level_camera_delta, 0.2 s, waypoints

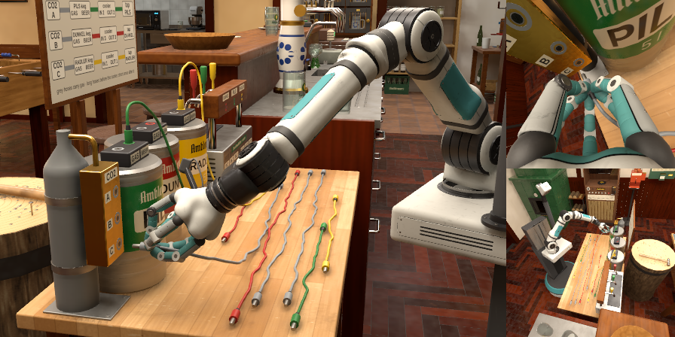R -176 417 984, -76 63 16, 61 78 -13, 10, tips 0 -13 143, 11 -4 143, 10 9 144, -9 9 143, -12 -4 143. Base. Camera 547, 0 27 96, 100 0 0

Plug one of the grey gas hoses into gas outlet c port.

R491500502500499500490t500506497i487504492m489489491r510489492l514505491 B500500500
